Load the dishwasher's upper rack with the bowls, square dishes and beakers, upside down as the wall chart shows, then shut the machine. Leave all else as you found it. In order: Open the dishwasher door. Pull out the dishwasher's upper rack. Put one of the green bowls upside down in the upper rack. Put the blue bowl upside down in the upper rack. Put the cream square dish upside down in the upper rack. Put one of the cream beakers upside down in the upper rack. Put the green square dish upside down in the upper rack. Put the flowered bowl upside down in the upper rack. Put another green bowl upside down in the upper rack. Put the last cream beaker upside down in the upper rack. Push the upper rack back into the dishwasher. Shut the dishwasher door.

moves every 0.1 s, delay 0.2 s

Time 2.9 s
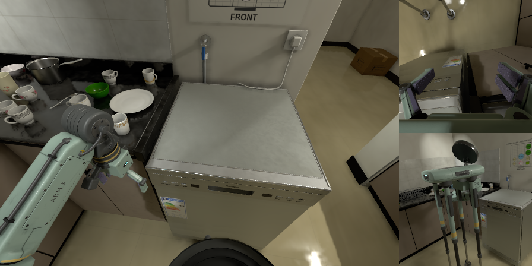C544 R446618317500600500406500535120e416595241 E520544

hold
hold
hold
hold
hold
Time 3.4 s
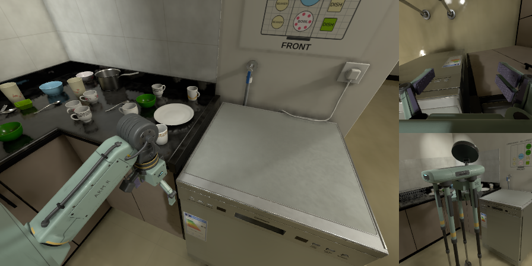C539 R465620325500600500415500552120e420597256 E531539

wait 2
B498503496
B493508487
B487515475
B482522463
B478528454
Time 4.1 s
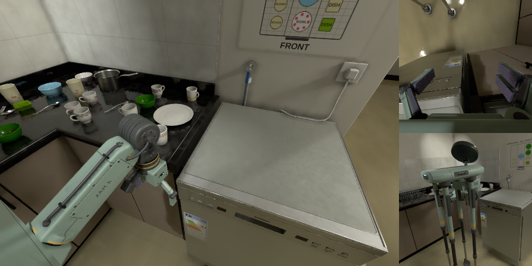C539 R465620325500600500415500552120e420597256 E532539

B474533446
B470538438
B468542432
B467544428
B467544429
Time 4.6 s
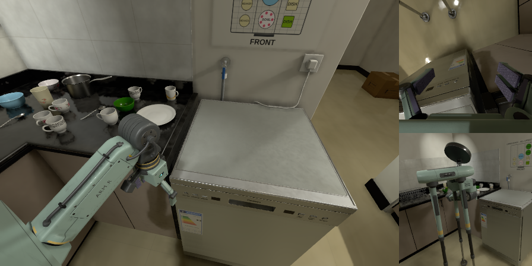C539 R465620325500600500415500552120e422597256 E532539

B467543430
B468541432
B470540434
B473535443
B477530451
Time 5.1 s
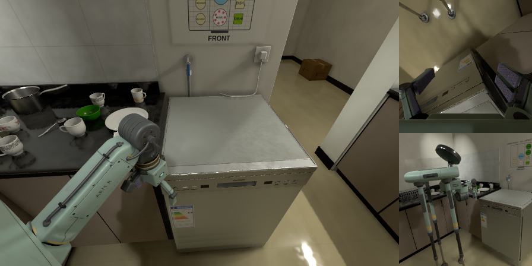C539 R465620325500600500415500552120e422597256 E531539

B480524459
B486517470
B491511481
B496505492
B494502493
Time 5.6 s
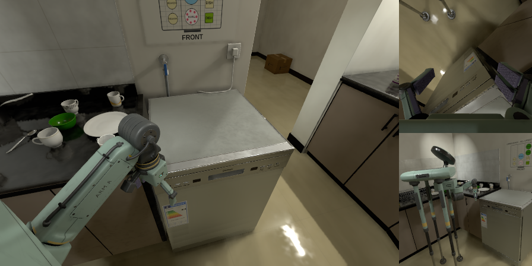C539 R465620325500600500415500552120e420597256 E531539

B487502484
B477505470
B469508458
B460511446
B455512439
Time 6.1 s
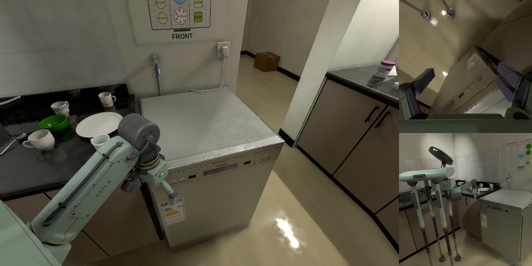C539 R465620325500600500415500552120e420597256 E532539

B449514431
B446515426
B444516423
B445515425
B447515428
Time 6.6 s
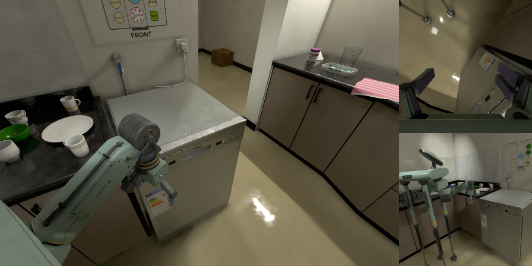C539 R465620325500600500415500552120e420597257 E532539

B449514430
B454513436
B460511446
B467509455
B475506466
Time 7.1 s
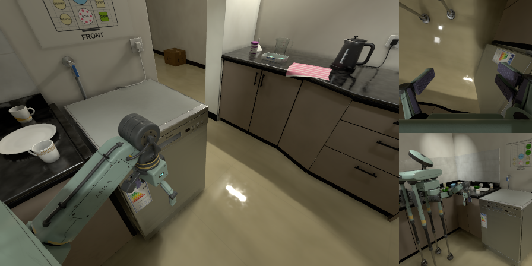C539 R465620325500600500415500552120e420597257 E532539

B484503478
B493501491
hold
hold
hold
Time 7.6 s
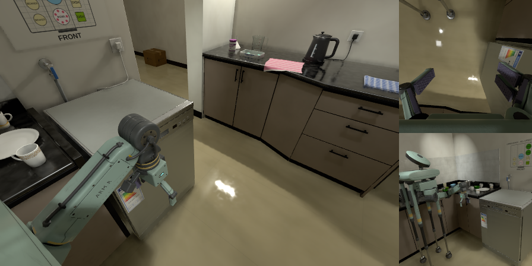C539 R465620325500600500415500552120e420597256 E532539

hold
hold
R503500508502499498500e498492499
R507499517505497495500e497487498
R512498530509495491500e497480499
R517497541512493488500e497479501
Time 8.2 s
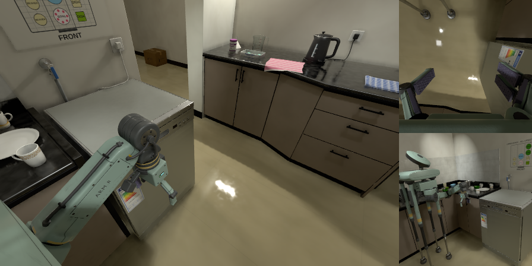C539 R466620327502600502414501552120e420594256 E532539

R521495552516490485500e501495509
R523492558518489483500e505515515
R523489560518489481500e510534520
R521487559517489481500
R520485560517489480500
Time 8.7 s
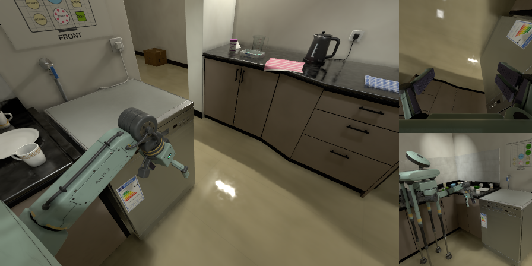C539 R476617351523593527409511539120e421595262 E532539

R519483561518488480500e514531519
R517482560518488479500e516529519
R515480560517488478500e518530519
R512479559517487478500e521530520
R511478560518487477500e523531520
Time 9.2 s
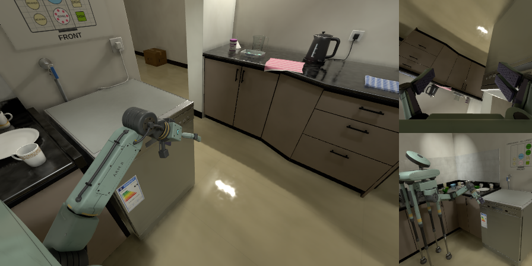C539 R486609383544568558410535528120e429610274 E532539

R509478559518487476500e526531521
R506478559518486474500e530532522
R504478559519486473500e535532523
R502481556520486473500e539531523
R500486550519487474500e539528521
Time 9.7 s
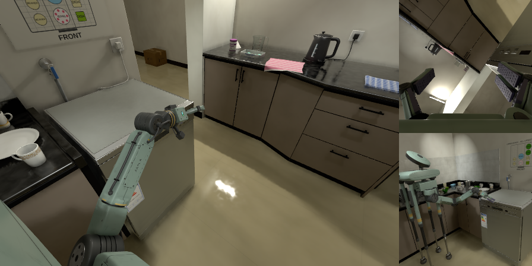C539 R491596417548521585429566524120e443624286 E532539

R499491542517488476500e536522519
R498495528512491482500e528515514
R498498517508494489500
R498500508505496494500
hold
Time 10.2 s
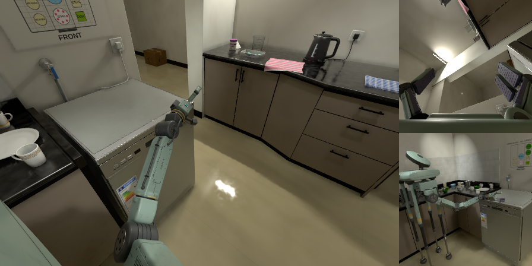C539 R491591435534485593450580532120e458633295 E532539

hold
hold
hold
R500500501e508505502
R500499501e516510503
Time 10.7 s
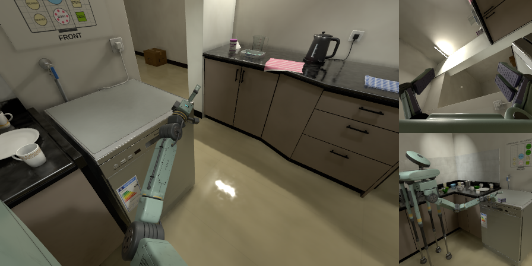C539 R490591437531481593452581533120e459634295 E532539

Re520513504
Re521513504
Re521511504
Re516507502
hold
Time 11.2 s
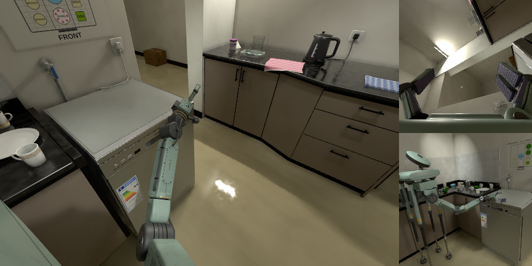C539 R490591437532481593452581533120e469640297 E532539

R500501500
hold
hold
hold
R498501498501497499500
R495504497503493497500
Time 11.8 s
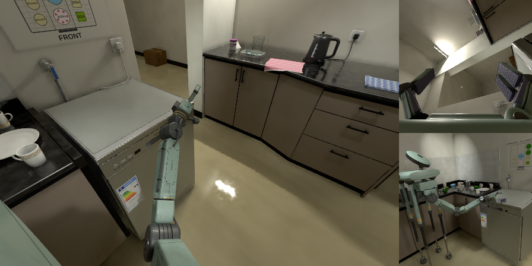C539 R490591437531481593452581533120e471641298 E532539

R493509495506486493500
R490512494509482491500
R490513492509482491500
R489511493508484492500
R491511493507485493500
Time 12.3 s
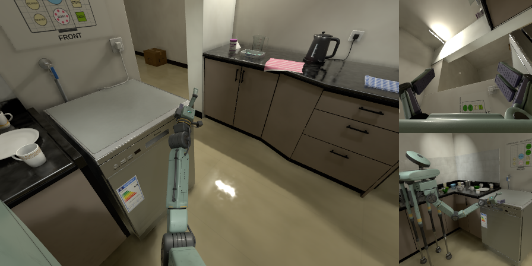C539 R486596434503467594454583531120e487651293 E532539

R491511493507485493500
R490513493508485493500
R489515492508485492500
R489515492508484492500
R488518490510481492500e539493505
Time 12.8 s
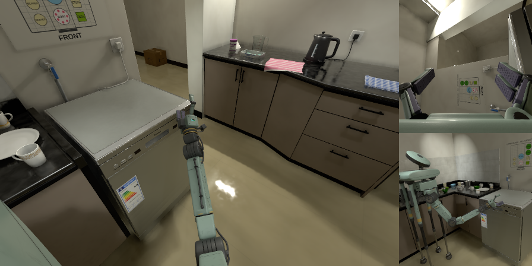C539 R481601430477457587456585530120e512655292 E532539

R482525486513477490500
R476533482513475490500
R475538478513475492500
R475540476510481495500
R474542475507489498500
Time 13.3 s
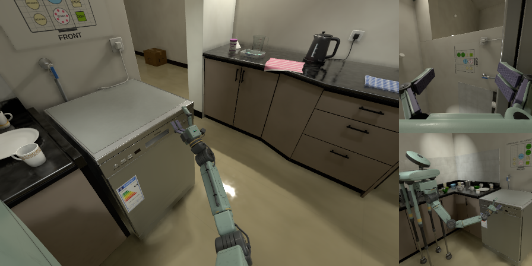C539 R471615422441447561456584532120e525650296 E532539

R474542477503497501500
R477539480499504503500
R482531484498509503500
R488521489498509502500
R494512494498507501500
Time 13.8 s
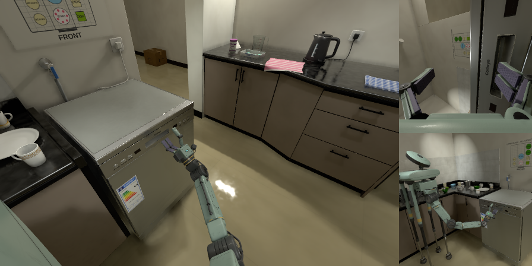C539 R458636410442443558454582535120e517656289 E532539

hold
hold
hold
hold
Re504498503
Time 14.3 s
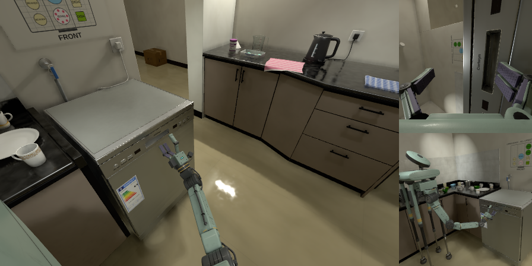C539 R457638409445444562455582536120e514659285 E532539

R499500500e511495505
Re516494507
Re518494508
Re518493509
Re518491510
Re518490511
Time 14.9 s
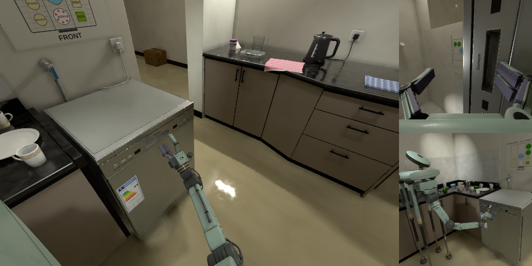C539 R457639409445443561455582536120e522656288 E532539

Re518489511
Re518487513
Re517486514
Re516485515
Re516483516
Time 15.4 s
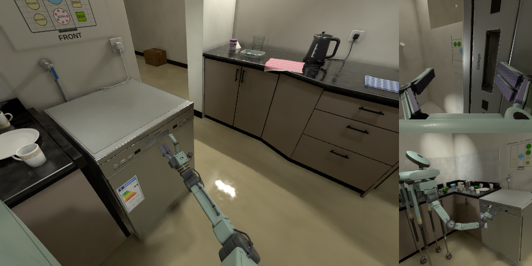C539 R457639409445443561455582536120e531650294 E532539

Re514481517
Re513479518
Re511478518
Re507483514
R500500500
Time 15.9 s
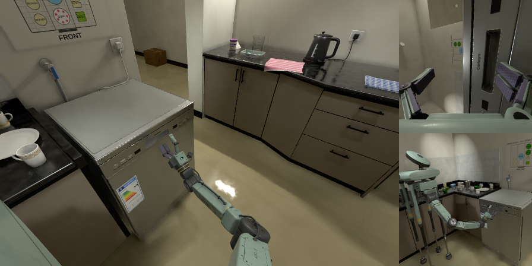C539 R457639409445443561455582536120e539639303 E532539

hold
hold
hold
R497497502
R494494505
R490490509
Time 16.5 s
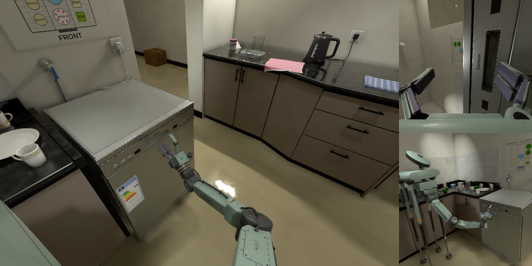C539 R457638409445444561455582536120e539637304 E532539

R487486512
R485484514
R484482516e486490516
R485484515e487489515
R487487512500500500500
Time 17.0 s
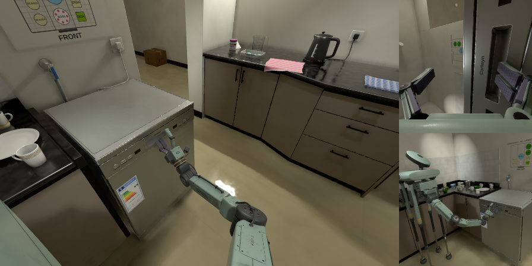C539 R451632415445443561455582536120e534634310 E532539

R492491509
R495493505
R500494501
R503492498
R505492496
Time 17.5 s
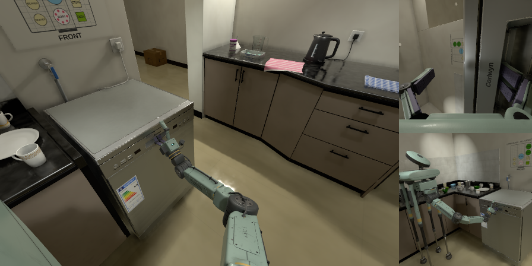C539 R446626419445444561456582535120e531631313 E532539

R508491493
R513489489
R520489484
R528490478e534504482
R535493473e540505477
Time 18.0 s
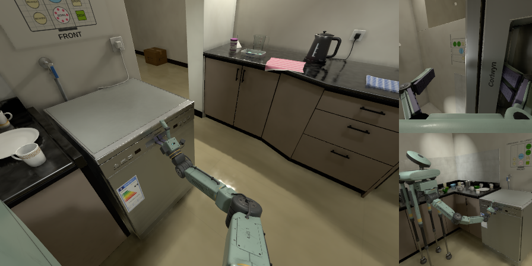C540 R449626416445443561455582535120e535632310 E532539

R538498473e540505473
R537501474e533506473
R539504472e532505471
R539507471e530504470
R536509473e526503472
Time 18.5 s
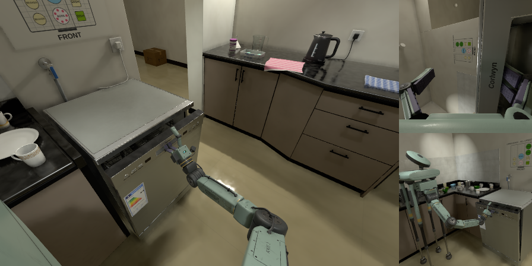C539 R465629404444444561455582534120e554635297 E532539

R534510475e523503473
R528512479e518502478
R524513482
R520516484
R517519484
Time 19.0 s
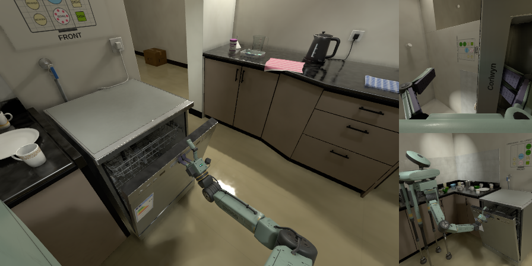C539 R482635392445443561454582535118e564636285 E532539

R516519484
R515517484e506501489
R511513488
R507508492
R503504496
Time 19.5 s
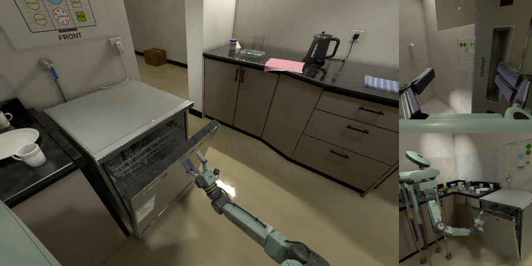C539 R490644383445443561455582536120e568637278 E532539

hold
R500500500
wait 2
R496499501497499497500
R491499503494499493500
R484498506490498486500
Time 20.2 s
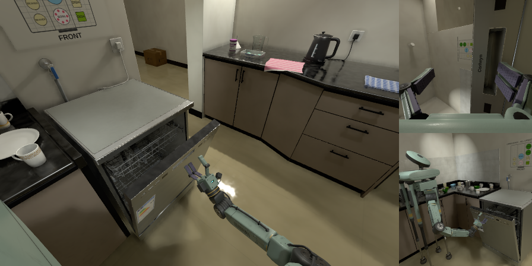C539 R491646382444445562456583534120e569636277 E532539

R477499509486496481500e521470506
R472498510483496477500e522463511
R468499510481496474500
R468500508479495472500
R469502506478496472500
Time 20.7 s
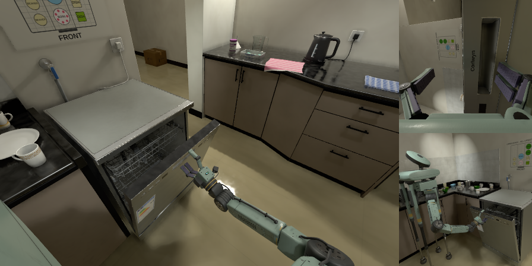C539 R480645386429479567483598512120e578622281 E532539

R473506502479497472500
R474510497479497473500
R481514493479499475500
R488516489480501476500
R500518483484502480500
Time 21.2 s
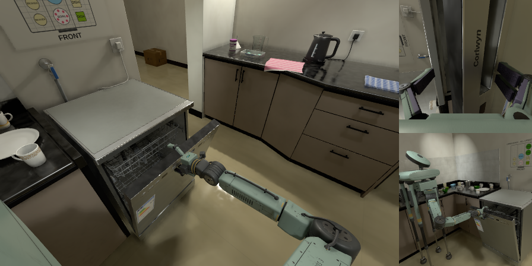C539 R466648387430541559533591475120e575614293 E532539

R512518478487502485500
R525519472490502492500
R534519468493502497500
R540523465494502499500
R542524464494502500500
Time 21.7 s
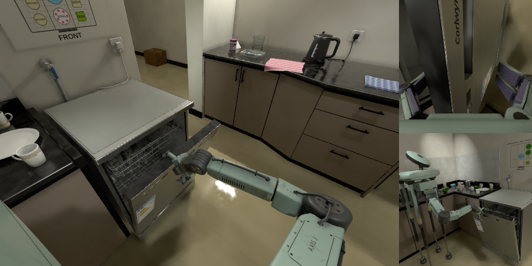C539 R471656376447571546554570453120e578606293 E532539

R541525465495502501500
R541526464495502501500
R541527465494503501500
R539528467494503501500e516492459
R538530468495503501500e513491461
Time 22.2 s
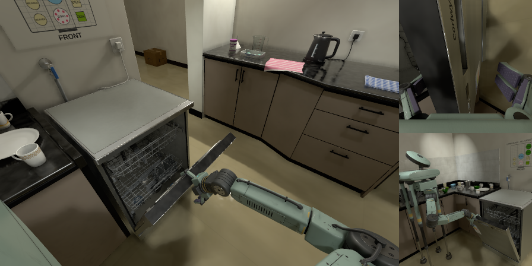C539 R494670355449575541551565444120e590606269 E532539

R537531468495503501500e510492463
R536533469494503501500e507493467
R536535469494503500500
R535536471494503500500
R534539471494503500500
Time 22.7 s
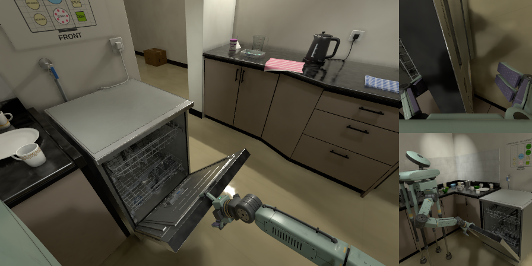C539 R512685340449578538547561437120e595602250 E532539

R532541472494503500500
R531542473493504500500
R528544475493504500500
R528546476493504499500
R527548477493503499500
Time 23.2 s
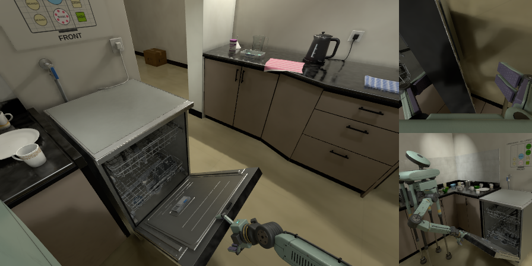C539 R529705325450580533542556429120e594605239 E532539

R524547479493503499500e487531483
R521544481494503499500e485532484
R518541483495503499500e484531486
R514533488496502499500e485527490
R509525492496502499500e488520495
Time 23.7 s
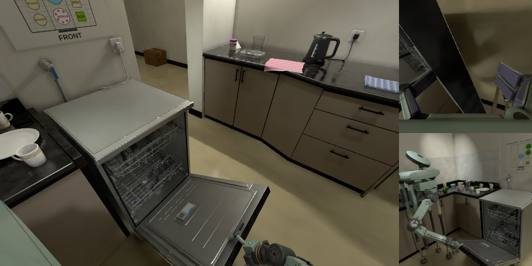C539 R543730312452583528537548421120e587620229 E532539

R506516495e494510500
R504511497e497505503
R501505499499500500500
hold
hold
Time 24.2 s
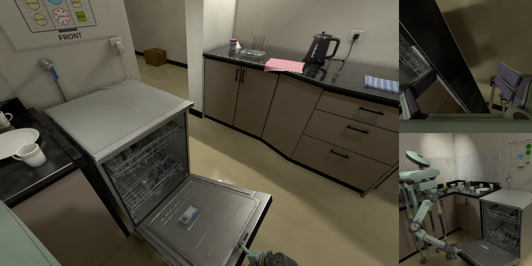C539 R546739309453584526536546419119e583626227 E532539

R500501501
hold
R500500500
R498493501e500500495
R496483503e500498492
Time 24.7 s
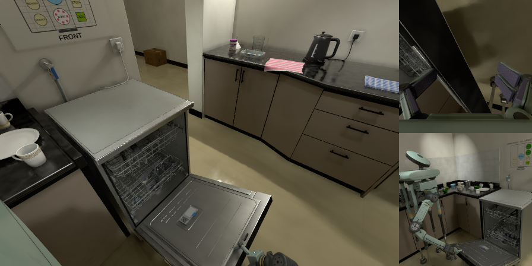C539 R546739309453584526536545418119e584626227 E532539

R494469506e505488491
R491457508
R487448510
R483445513500500500460
R476449518501499499460
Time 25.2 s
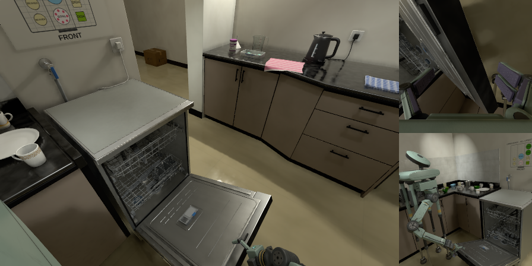C539 R543724312453585526536545418120e587618223 E532539

R468456522503498499460
R460464527504497498460
R456470530504497498460
R452472532504497498460
R452473532504497497460
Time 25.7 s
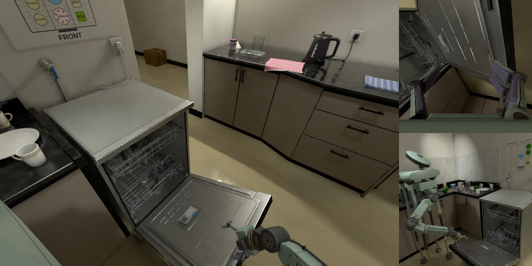C539 R527700323455585528540547421095e591613233 E532539

R452474532505497497468
R451473533505497497500
R452473533505497497500
R453473533505497497500
R454474535506497498500
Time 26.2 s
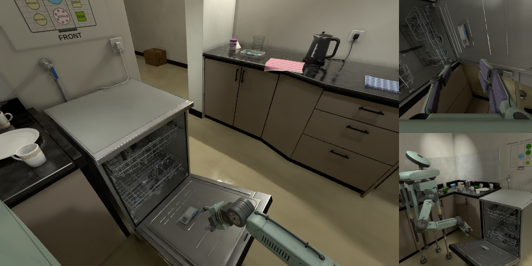C539 R502686340458585532547550427050e587620258 E532539

R456477537506498499500
R460480542507498501500
R463482547509498502500
R465484550510498504500
R465484553510498505500
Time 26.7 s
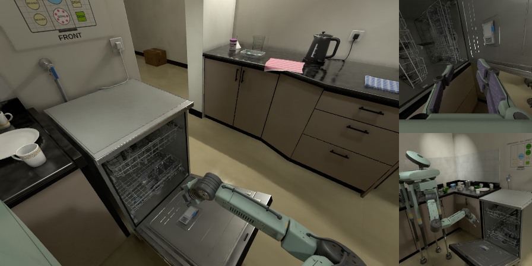C539 R477672363458582540551557436050e574624284 E532539

R467485554510499504500
R468485554511499504500
R468485554511498505500
R469486553511498505500
R468485555511499505500
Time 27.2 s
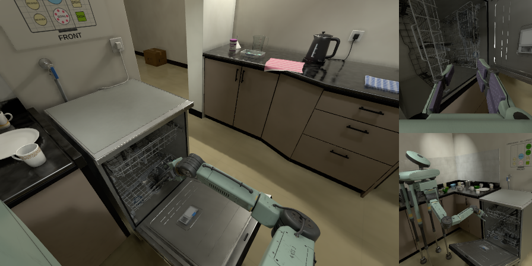C539 R460665388452572550549570447050e559624302 E532539

R469485553510499504500
R471485551510499504500
R475487545509499504500
R482491534507500503500
R490494522505500502500
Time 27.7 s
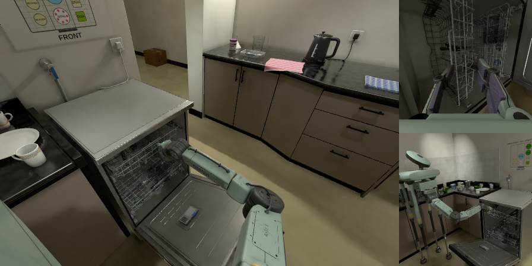C539 R443658415445559559544581461050e540620317 E532539

R497497511
R501499504502500500500
hold
hold
R501500501
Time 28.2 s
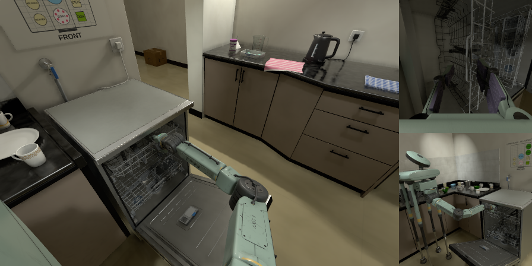C539 R438655423443554562543584466050e536619319 E532539

hold
R499501502
R497504504
R494508507
R491513512
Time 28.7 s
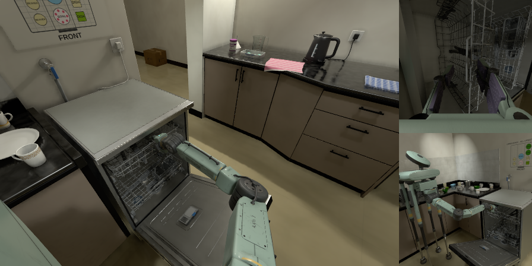C539 R438656423443554562543584466050e535618320 E532539

R489515514500500500460e480495508
R489514513500501500460
R492510510500501500460
R495506506500500500460
R498502503500500500460
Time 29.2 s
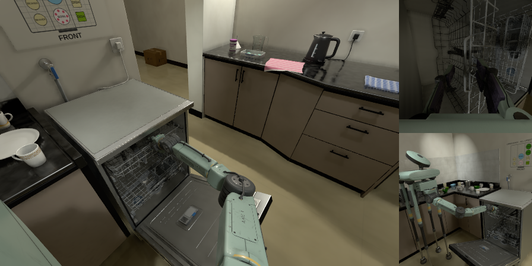C539 R433663430443554562543584466039e525617323 E532539

hold
hold
hold
R504502497
R509502493
